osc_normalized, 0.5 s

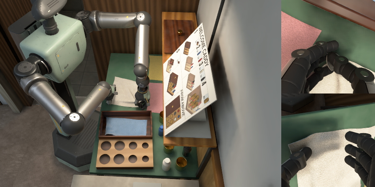R 302 74 836, -21 47 -86, -33 79 51, 54, tips 0 -36 144, 23 36 146, 0 36 147, -23 35 147. L 517 98 828, 0 -1 -100, -72 -70 1, 0, tips 0 8 145, 23 7 144, 0 -6 149, -23 5 143. Base. Camera 908 -696 2065, -28 55 -78, 89 45 0

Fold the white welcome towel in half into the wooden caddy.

[0.052, -0.126, -0.001, 0.000, 0.000, 0.000, 0.03, 0.000, 0.000, 0.000, 0.000, 0.000, 0.000, 0.000, 0.000, 0.000, 0.000, 0.000, 0.000, 0.049, -0.128, 0.000, 0.003, -0.007, -0.154, 1.00, 0.000, 0.000, 0.000, 0.000, 0.000, 0.000, 0.000, 0.000, 0.000, 0.000, 0.000, 0.000, 0.000, 0.000, 0.000]
